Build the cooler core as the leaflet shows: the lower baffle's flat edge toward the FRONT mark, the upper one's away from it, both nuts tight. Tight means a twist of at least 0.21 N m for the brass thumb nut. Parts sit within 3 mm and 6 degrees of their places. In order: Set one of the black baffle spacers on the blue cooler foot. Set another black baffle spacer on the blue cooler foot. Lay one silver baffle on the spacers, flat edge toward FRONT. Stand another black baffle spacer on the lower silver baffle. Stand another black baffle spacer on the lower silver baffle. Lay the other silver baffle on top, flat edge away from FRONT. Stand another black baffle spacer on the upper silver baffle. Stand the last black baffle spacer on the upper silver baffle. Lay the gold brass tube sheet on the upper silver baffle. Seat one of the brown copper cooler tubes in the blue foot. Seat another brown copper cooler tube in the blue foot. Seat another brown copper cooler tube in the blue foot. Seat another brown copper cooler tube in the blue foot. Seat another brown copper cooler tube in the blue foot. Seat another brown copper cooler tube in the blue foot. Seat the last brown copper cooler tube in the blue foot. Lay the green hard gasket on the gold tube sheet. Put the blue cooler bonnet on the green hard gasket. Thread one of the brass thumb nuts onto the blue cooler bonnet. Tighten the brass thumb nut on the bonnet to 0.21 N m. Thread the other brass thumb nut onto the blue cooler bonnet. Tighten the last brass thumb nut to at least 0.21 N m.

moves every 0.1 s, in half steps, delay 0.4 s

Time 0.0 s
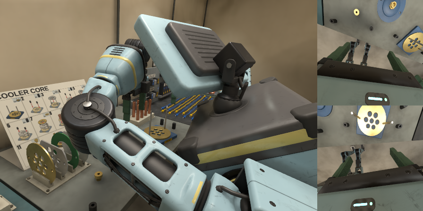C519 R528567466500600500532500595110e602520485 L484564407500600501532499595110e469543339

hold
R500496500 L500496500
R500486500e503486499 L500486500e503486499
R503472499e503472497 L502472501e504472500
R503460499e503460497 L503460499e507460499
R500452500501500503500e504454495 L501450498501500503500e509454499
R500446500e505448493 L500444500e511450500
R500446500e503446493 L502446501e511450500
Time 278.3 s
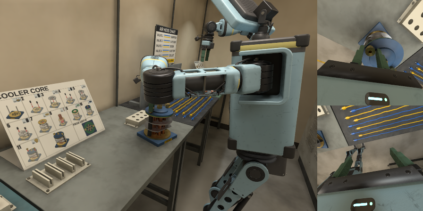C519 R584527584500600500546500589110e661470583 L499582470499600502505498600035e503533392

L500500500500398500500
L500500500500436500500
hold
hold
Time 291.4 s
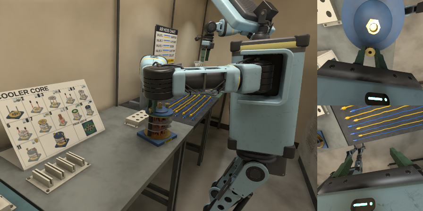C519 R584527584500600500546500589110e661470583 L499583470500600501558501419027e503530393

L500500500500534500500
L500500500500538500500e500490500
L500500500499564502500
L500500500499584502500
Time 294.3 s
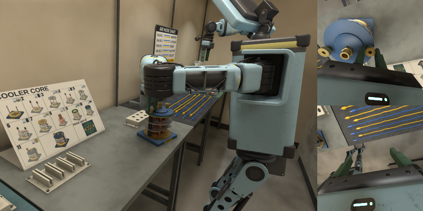C519 R584527584500600500546500589110e661470583 L499583470500600501414500449027e503529393

hold
hold
L500500500500510500500
L500500500500518500500
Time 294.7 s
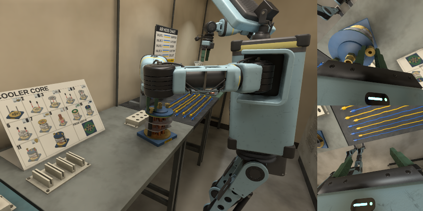C519 R584527584500600500546500589110e661470583 L499583470500600501403500478027e503529393

L500500500500514500500
hold
hold
L500500500500460500514e499494502
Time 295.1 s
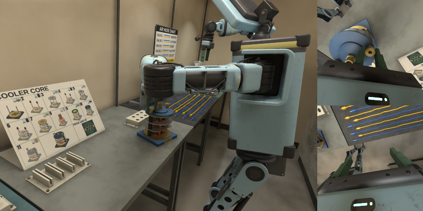C519 R584527584500600500546500589110e661470583 L499583470500600501401500483026e503529393

L500500500500420500509
L500500500500406500500
L500502500500404500500
L500500500500404500500
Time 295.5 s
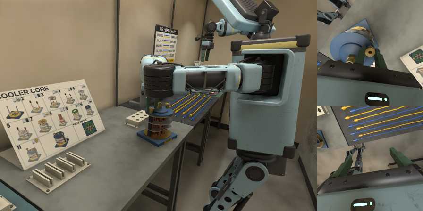C519 R584527584500600500546500589110e661470583 L499583470500600501401500484027e503529393

L500500500500404500500e499498502
L500500500500406500500
L500500500500404500500
L500500500500404500500
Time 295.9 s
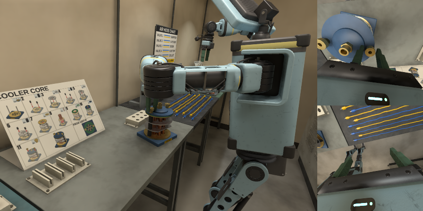C519 R584527584500600500546500589110e661470583 L499583470500600501436501423035e503529393

L500500500500404500500
L500500500500406500500e499500502
L500500500500410500500
L500500500500444500500
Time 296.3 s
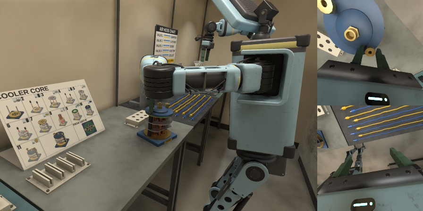C519 R584527584500600500546500589110e661470583 L499583470500600501502501400035e503530393

L500500500500480500500
hold
hold
L500500500500518500479
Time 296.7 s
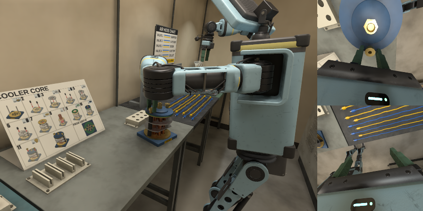C519 R584527584500600500546500589110e661470583 L499583470500600501563501423035e503530393

L499498502500536500500
L499498502500548500500
L500498500500556500500
L500498500500558500500
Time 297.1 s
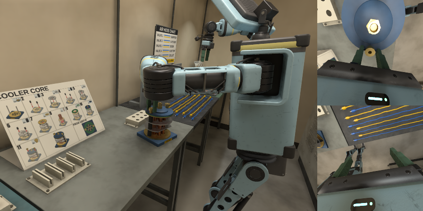C519 R584527584500600500546500589110e661470583 L499583470500600501565501424035e503531393

L500500500500482500500
hold
hold
hold
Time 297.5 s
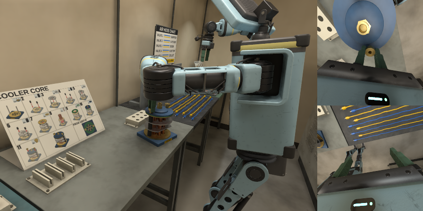C519 R584527584500600500546500589110e661470583 L499583470500600501533501406026e503531393

hold
L500500500500526500500
L500500500500548500500
L500500500500538500500
hold
